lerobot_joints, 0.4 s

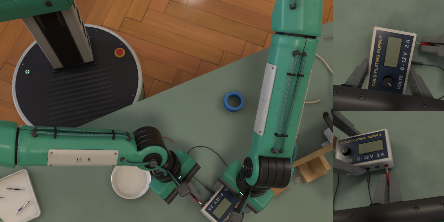R joints 87 -17 -110 63 58 -46 66, 644 311 30, 52 40 -75, 57 -82 -4, 4. L joints -65 133 35 84 125 -46 -42, 668 396 36, 14 -21 -97, -83 -56 0, 70. Torso joints 568. Camera 693 217 901, -30 9 -95, 24 97 1
{"right_j1.pos": 87.1, "right_j2.pos": -16.6, "right_j3.pos": -109.7, "right_j4.pos": 63.4, "right_j5.pos": 57.8, "right_j6.pos": -45.8, "right_j7.pos": 66.4, "right_grip.pos": 4, "left_j1.pos": -64.9, "left_j2.pos": 133.0, "left_j3.pos": 34.6, "left_j4.pos": 83.9, "left_j5.pos": 125.4, "left_j6.pos": -46.0, "left_j7.pos": -41.6, "left_grip.pos": 63, "t1.pos": 568.3}

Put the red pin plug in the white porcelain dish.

{"right_j1.pos": 89.8, "right_j2.pos": -14.1, "right_j3.pos": -109.3, "right_j4.pos": 70.1, "right_j5.pos": 57.0, "right_j6.pos": -48.0, "right_j7.pos": 70.1, "right_grip.pos": 0, "left_j1.pos": -65.3, "left_j2.pos": 133.1, "left_j3.pos": 34.6, "left_j4.pos": 83.7, "left_j5.pos": 125.4, "left_j6.pos": -45.5, "left_j7.pos": -41.5, "left_grip.pos": 54, "t1.pos": 571.9}
